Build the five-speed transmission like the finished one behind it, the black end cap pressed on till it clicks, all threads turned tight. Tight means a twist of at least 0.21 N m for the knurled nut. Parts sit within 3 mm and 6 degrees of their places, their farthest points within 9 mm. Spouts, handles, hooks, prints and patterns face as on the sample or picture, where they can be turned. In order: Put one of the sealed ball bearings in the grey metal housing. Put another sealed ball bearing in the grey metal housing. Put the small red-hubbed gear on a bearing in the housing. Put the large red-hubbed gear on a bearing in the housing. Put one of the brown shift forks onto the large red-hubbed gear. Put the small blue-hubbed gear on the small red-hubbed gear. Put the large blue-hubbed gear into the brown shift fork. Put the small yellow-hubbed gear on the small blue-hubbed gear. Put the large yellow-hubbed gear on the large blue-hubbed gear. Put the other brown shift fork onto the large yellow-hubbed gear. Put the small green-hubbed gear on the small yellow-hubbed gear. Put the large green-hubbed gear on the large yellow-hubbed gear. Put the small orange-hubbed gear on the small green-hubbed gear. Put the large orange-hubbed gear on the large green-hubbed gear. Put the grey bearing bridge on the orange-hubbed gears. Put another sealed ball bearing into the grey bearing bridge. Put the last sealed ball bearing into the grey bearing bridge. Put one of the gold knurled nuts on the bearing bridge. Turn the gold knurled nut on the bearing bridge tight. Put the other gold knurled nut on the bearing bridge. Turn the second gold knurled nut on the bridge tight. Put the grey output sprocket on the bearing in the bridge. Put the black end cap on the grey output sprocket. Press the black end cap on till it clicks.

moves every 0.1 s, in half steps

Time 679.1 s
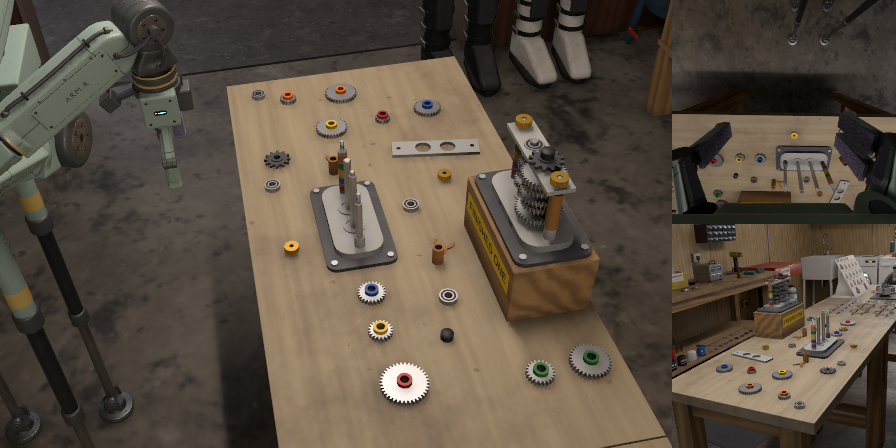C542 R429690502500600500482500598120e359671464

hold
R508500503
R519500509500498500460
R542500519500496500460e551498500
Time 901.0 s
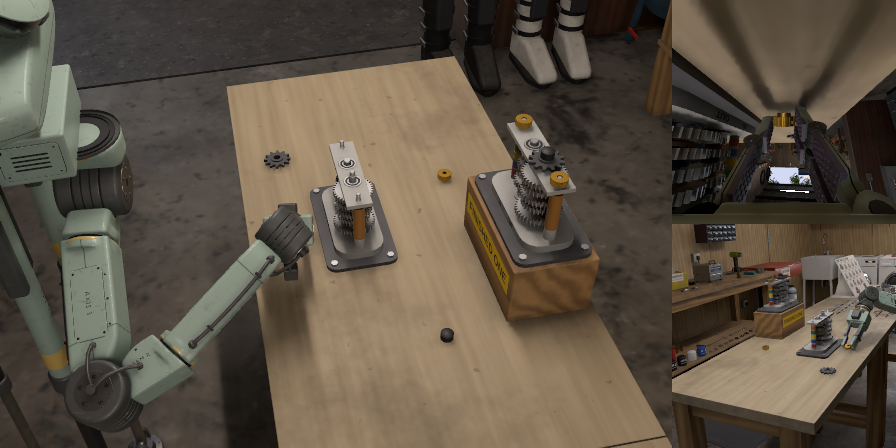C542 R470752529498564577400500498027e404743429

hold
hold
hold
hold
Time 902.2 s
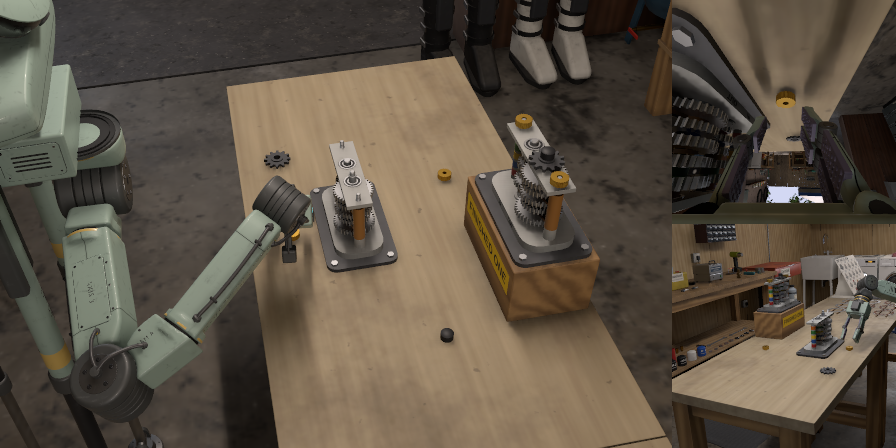C542 R471745526498576565400500497044e410731426

R499490504464500498500
R499494506462500500500
R501496506462500500500
R501498506464500498500
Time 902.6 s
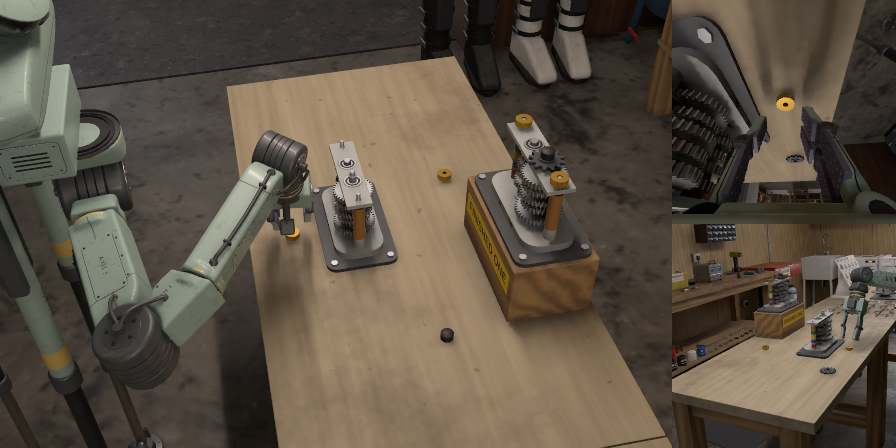C542 R471743528499591541400500497044e423712427

R499500506464500498500e560410530
R499500506464500500500
R499502506464500500500
R501502508464500498500
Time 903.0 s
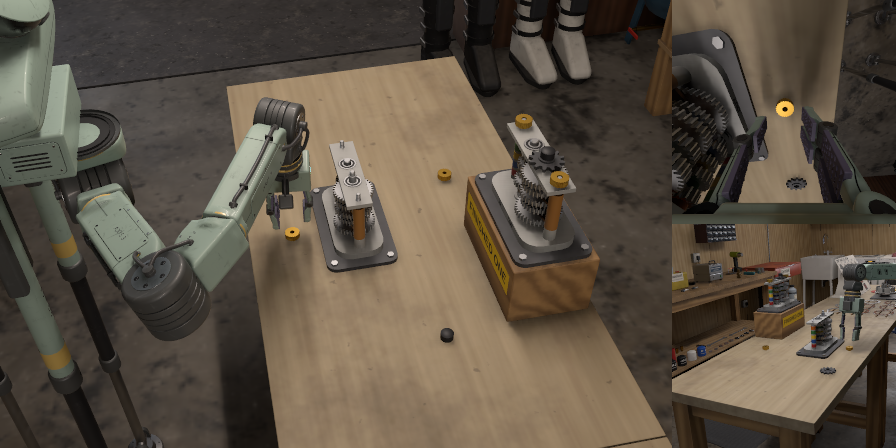C542 R470744529499599516400500497044e436694434

R501504508468500499500
R501506508476500498500
R499510508486500500500
R499512506
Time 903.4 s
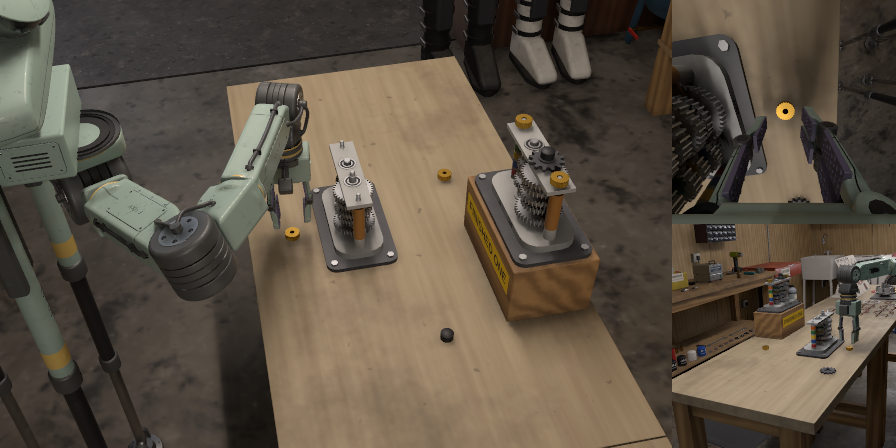C542 R470745531500600500400500497044e445685443

R499508504498500500500
Re500492502
hold
R500500500
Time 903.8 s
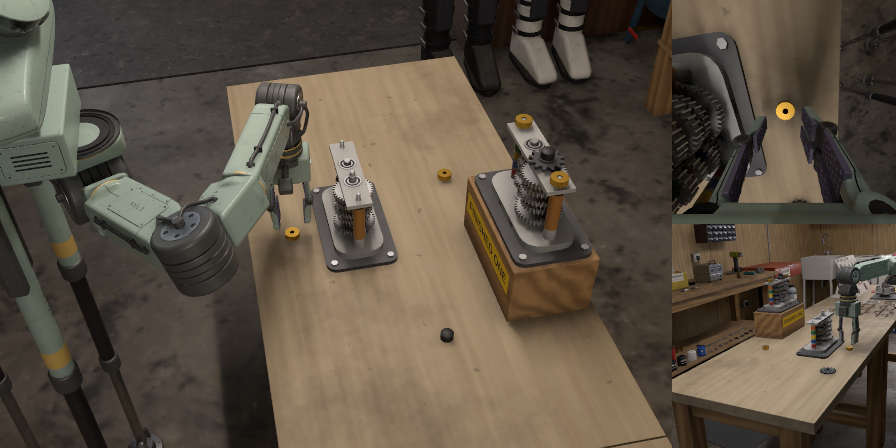C542 R470746531500600500400500497044e446683444

hold
hold
R499504494
R498512489
R498526489
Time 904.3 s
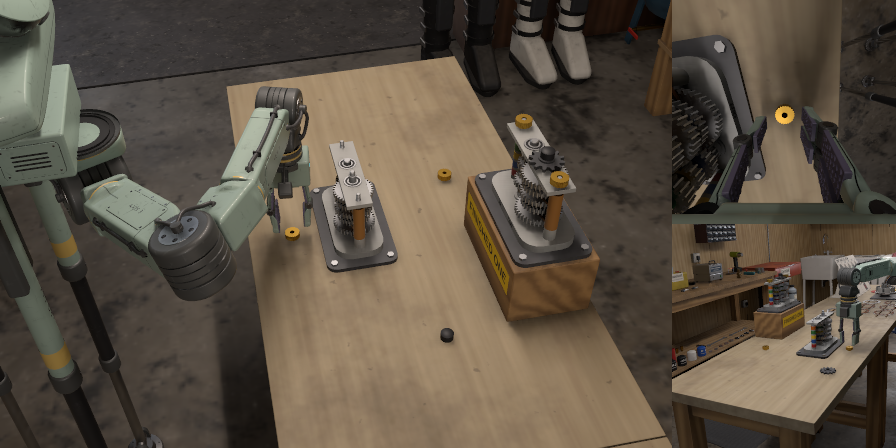C542 R470748530500600500400500497044e445684443

R499536494
R501532496
R500522498
R500512500
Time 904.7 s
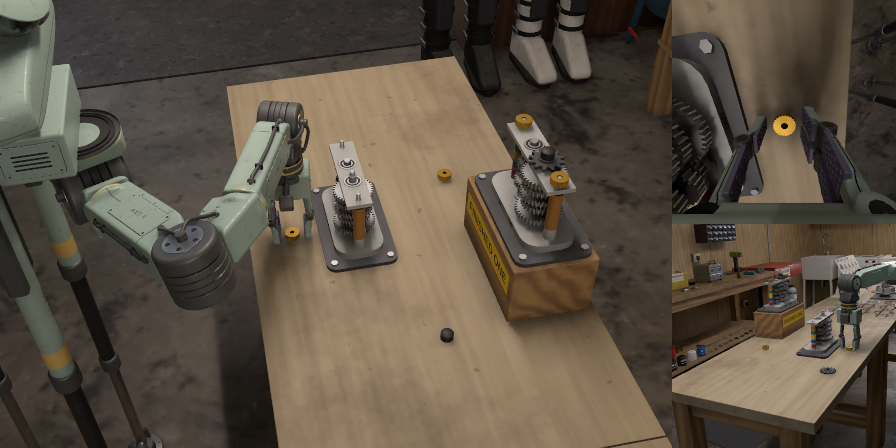C542 R470754529500600500400500497044e445688442

hold
R500500500
R498498500500500500472
hold
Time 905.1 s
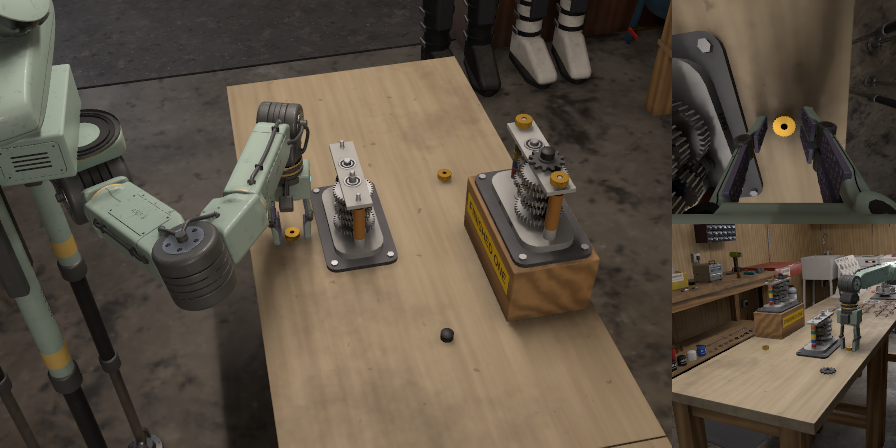C542 R470754529500600500400500497040e445688442

R500500500
hold
hold
hold
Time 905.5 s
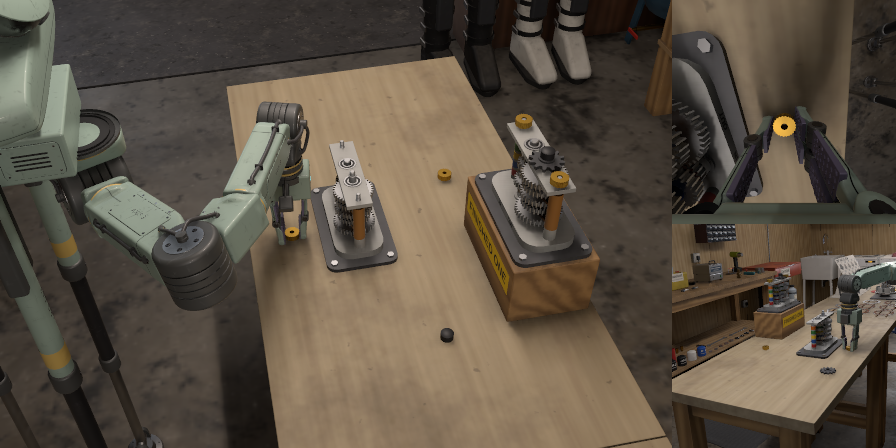C542 R470754529500600500400500497027e445688442

hold
hold
R500498500
R500490500500498500500
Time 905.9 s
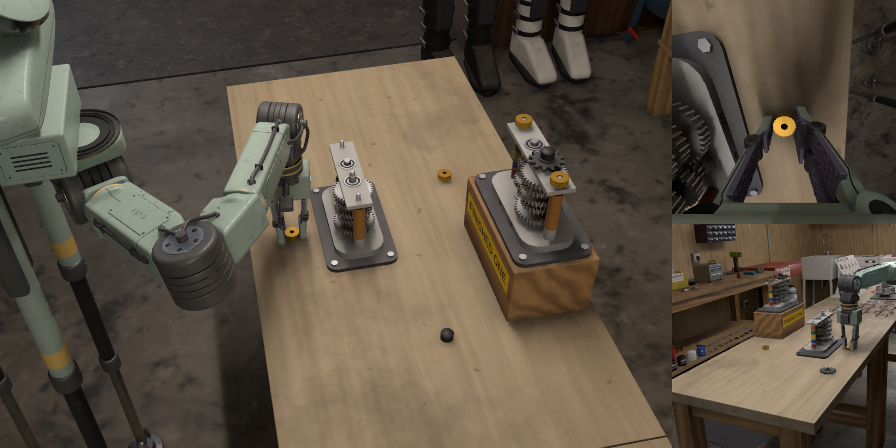C542 R470754529500600500400500497026e445688442

R500478500500494500500
R502464500500484500500e496484501
R502454502500474500500e497484504
R504448503500468500500e499486504
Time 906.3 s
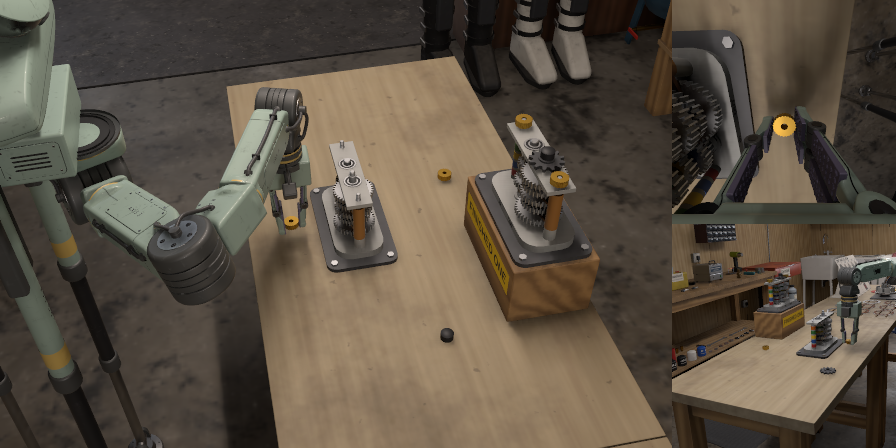C542 R470745529500600500401500483026e445686442

R505444505500464500500e503488507
R507442507500462500500e509492510
R509442510500462500500e512490514
R510442512500460500500e514486516
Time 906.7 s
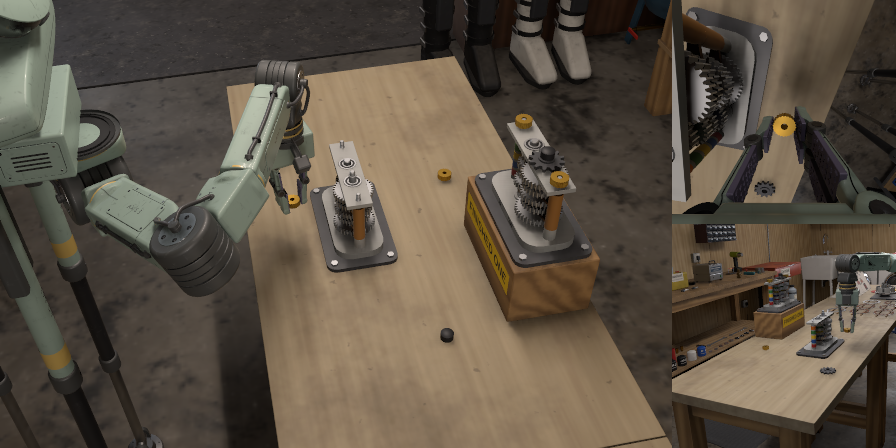C542 R472733531500600500410500457026e446684444

R512444512500460500500
R514444514500460500500
R514446514500462500500
R517448517500462500500
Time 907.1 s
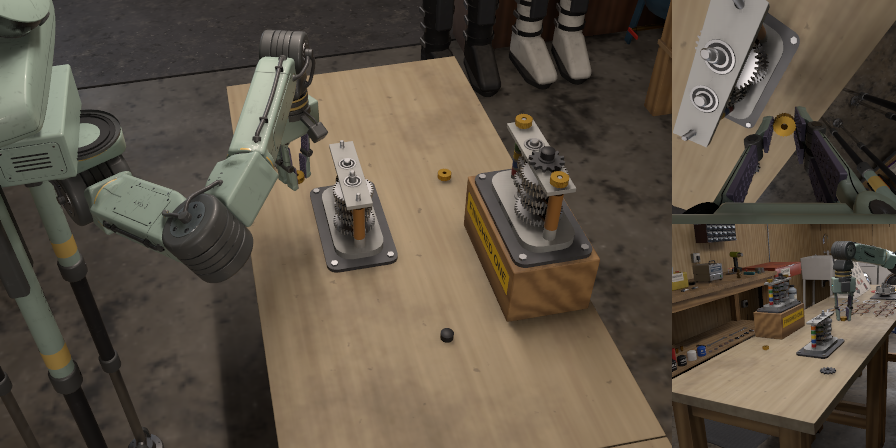C542 R475721534500600501426500433026e450682448

R519450521500462500500e525488530
R522452526500462500500e527484535
R526456527498462500500e519468535
R529462531498462500500e512458536
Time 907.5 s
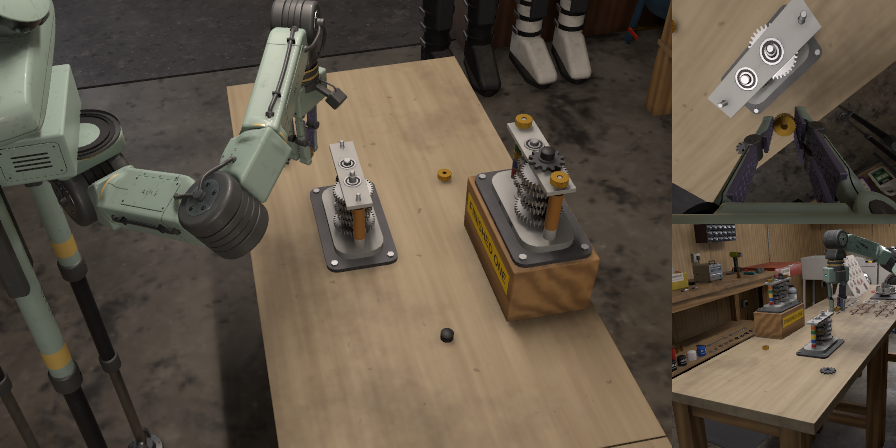C542 R480712539499600500447499415026e455678455

R535470536500462498500e520474540
R538482541502462498500e532498542
R540496541502462500500e537512545
R540508541500462500500e535514544
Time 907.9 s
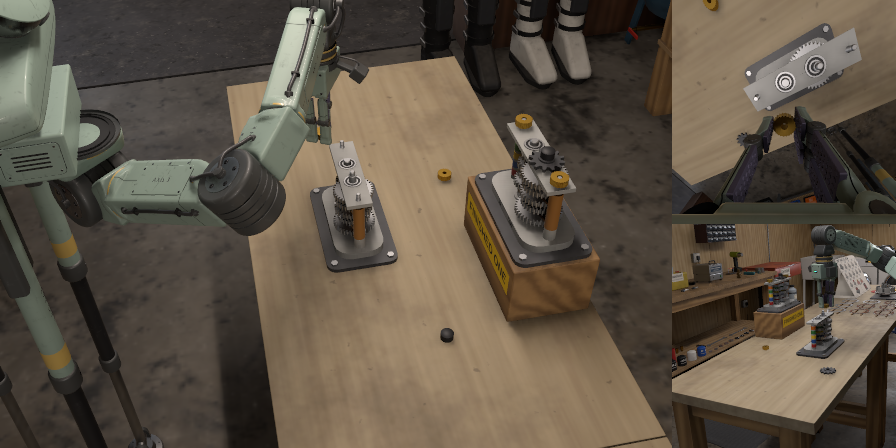C542 R488709547499600500473500404026e461676464

R540514541500460498500e533514544
R534520538500464498500e530520537
R529524531500468498500e525520530
R519522519500476498500e512510516
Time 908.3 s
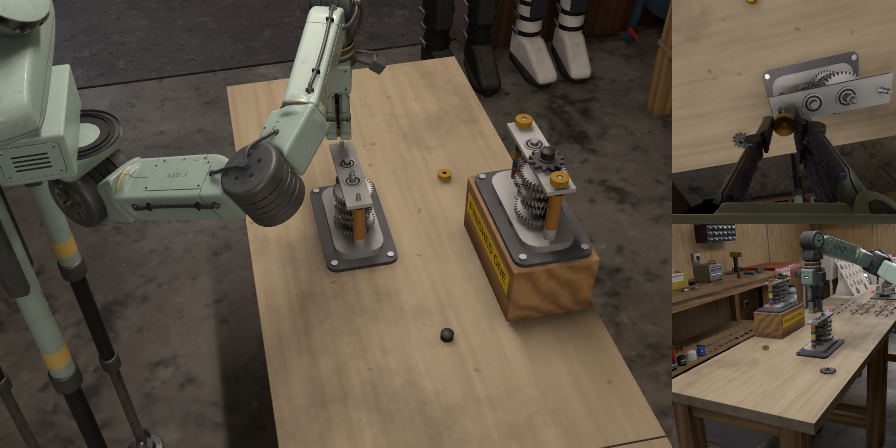C542 R495713555500600500498500400026e467679472

R509514510500486498500e501498504
R502508502e496494497
R500502500500498500500
hold
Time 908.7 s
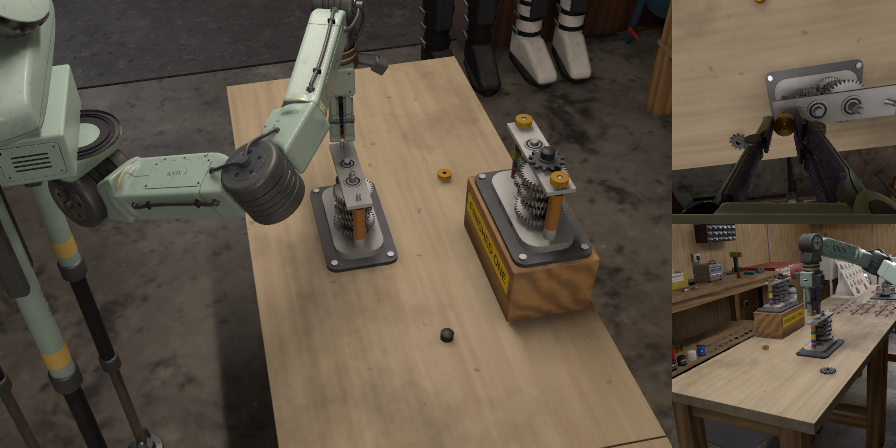C542 R495715555500600500503500400026e468679473

hold
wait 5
R498506502
R496514501
R498520500
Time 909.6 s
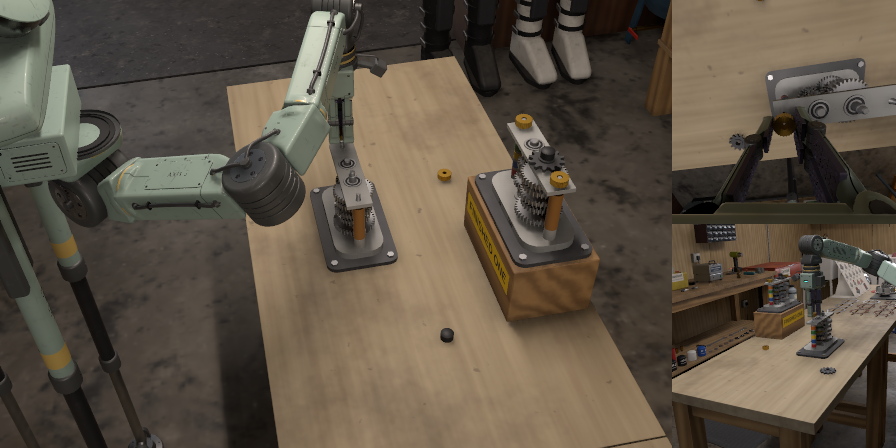C542 R495716555500600500503500400026e468679473

R500522500
R500520500
R500514500500506500500
R500508500502544500500e493488495
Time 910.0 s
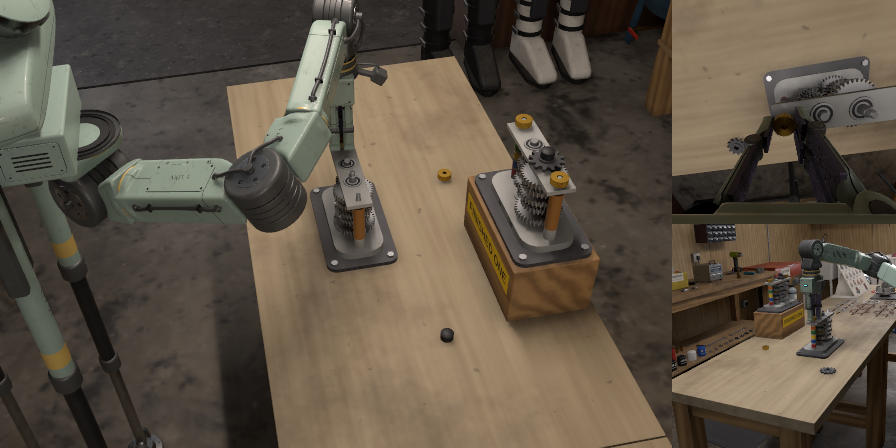C542 R495720555500600500498500400026e468682472

R498502500502584500500e487470496
R498502500500604500500
R498502500500606500500e482464497
R498502500500608500500
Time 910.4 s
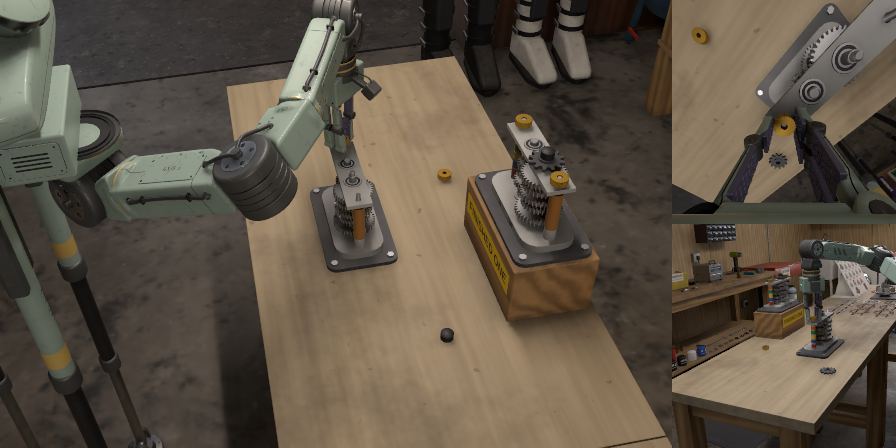C542 R495720555500600500432500427026e465675471

R498502500502608500500e492486499
R498502500502610500500
R498502500502608502500e502504498
R498502502500610502500
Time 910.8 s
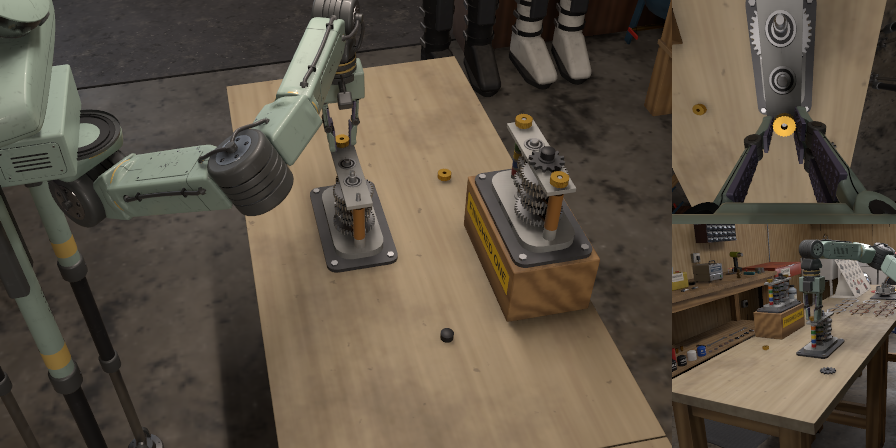C542 R495720555500600500400500496026e464673471

R498502502500608500500e504508501
R498502502500610500500
R498502502502610502500e500502500
R498502502502610502500e500500498
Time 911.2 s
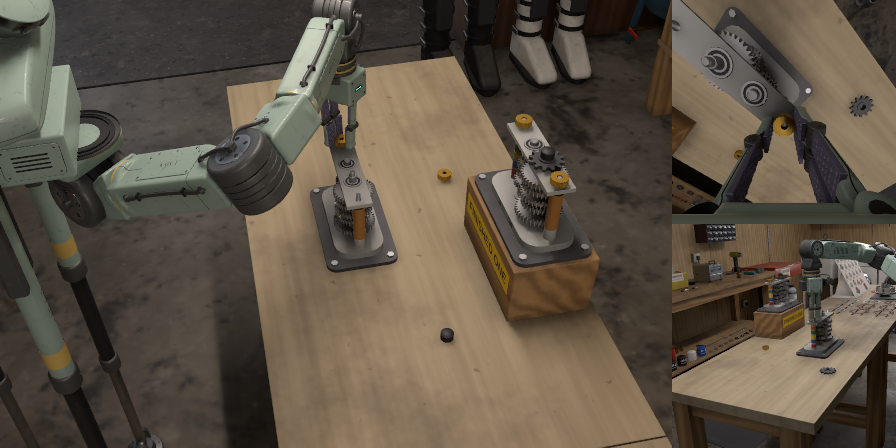C542 R495720555500600500427500569026e464672471

R498502502500610502500e504506501
R498502502500606500500e502504500
R498502502502610500500e502508498
R498502502502610500500e500502498
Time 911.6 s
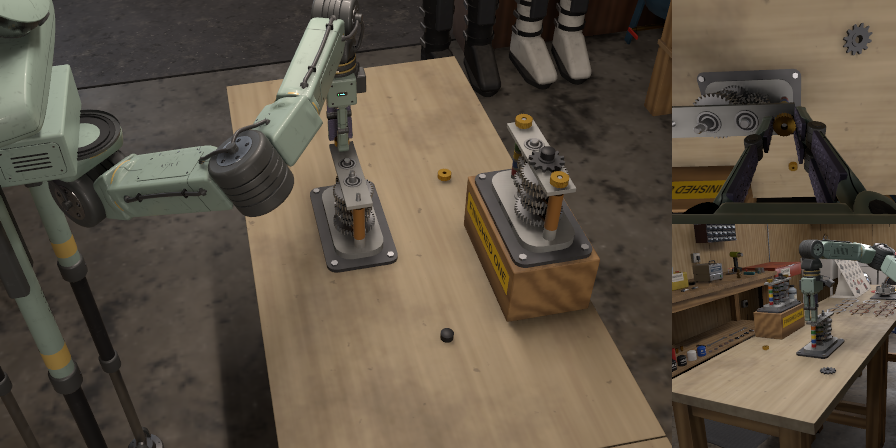C542 R495720555500600500497500600026e464673471

R498502502502608502500
R498502502502610502500e500500500
R498502502502608500500e502504500
R498502502500606500500e504508501
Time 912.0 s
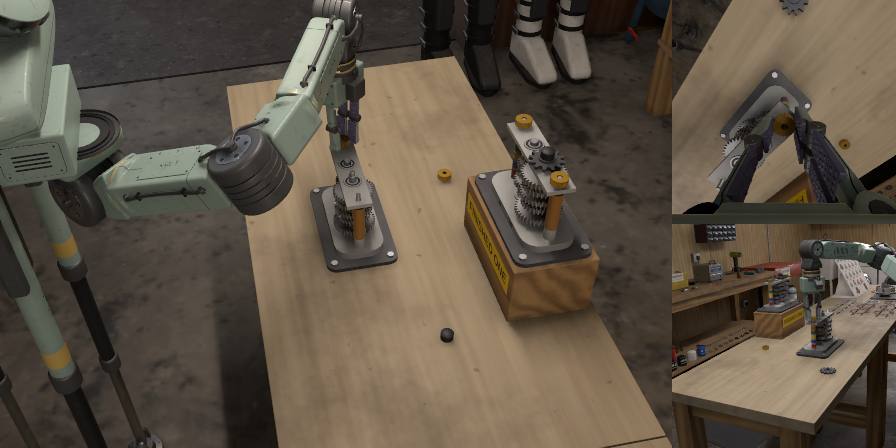C542 R495720555500600500568500573026e464672471

R498502502500606500500
R500502502502610500500
R500502502502602500500e498496500
R500500502500566500500
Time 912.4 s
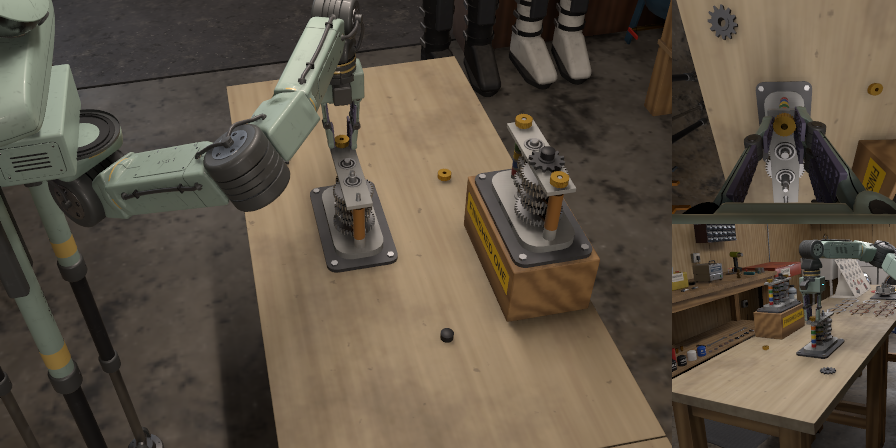C542 R495720555500600500600500509026e463670471

R500500502500524500500
hold
hold
R500502502502498500510
